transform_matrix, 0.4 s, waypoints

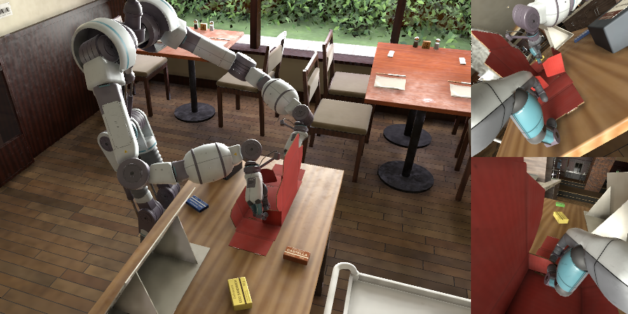R 722 -313 41, 37 0 -93, -1 -100 0, 0, tips 24 50 131, 28 69 133, 9 56 79. L 731 58 15, 11 -25 -96, 3 97 -25, 28, tips 24 -23 135, 25 -90 135, 8 -54 93. Base. Camera 1056 -1509 1111, -30 78 -54, 94 35 -1
right matrix: 0.928 -0.009 0.373 0.722 -0.010 -1.000 0.001 -0.313 0.373 -0.005 -0.928 0.041; gripper: 0.000; thumb: 0.024 0.050 0.131; index: 0.028 0.069 0.133; middle: 0.009 0.056 0.079
left matrix: -0.993 0.026 0.111 0.731 -0.003 0.967 -0.254 0.058 -0.114 -0.252 -0.961 0.015; gripper: 0.028; thumb: 0.024 -0.023 0.135; index: 0.025 -0.090 0.135; middle: 0.008 -0.054 0.093
base: 0.000 0.000 0.000

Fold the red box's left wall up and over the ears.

right matrix: 0.931 -0.004 0.366 0.722 -0.008 -1.000 0.008 -0.311 0.366 -0.011 -0.931 0.029; thumb: 0.028 0.068 0.121; index: 0.031 0.051 0.124; middle: 0.009 0.055 0.079
left matrix: -0.994 0.030 0.107 0.730 -0.002 0.958 -0.287 0.041 -0.111 -0.285 -0.952 0.048; gripper: 0.025; thumb: 0.025 -0.027 0.133; middle: 0.008 -0.054 0.092
base: 0.000 0.000 -0.001
